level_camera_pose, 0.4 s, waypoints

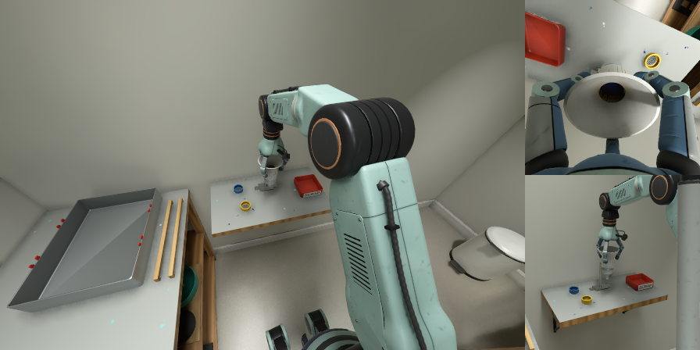R 32 470 536, 0 100 0, -100 0 -3, 67, tips 0 -42 146, 36 21 146, -36 21 147. Camera 658, 0 69 73, 100 0 0
R508618384500600500400500497067t500500500i500500500m500500500

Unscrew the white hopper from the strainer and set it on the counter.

R508618384500600500400500495056t500506500i494496500m506496500
